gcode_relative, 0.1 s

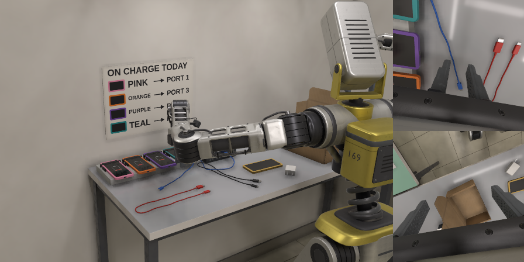R 290 -281 1139, 0 0 -100, 0 100 0, 110. L 459 395 900, 0 -1 -100, -100 -10 0, 29. Base. Camera -833 935 1518, 85 -40 -33, -42 -91 2

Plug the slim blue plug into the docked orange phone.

T2 G91 G1 X-7.7 Y22.5 Z-0.9 A-0.1 B-0.1 C6.6 S30.3
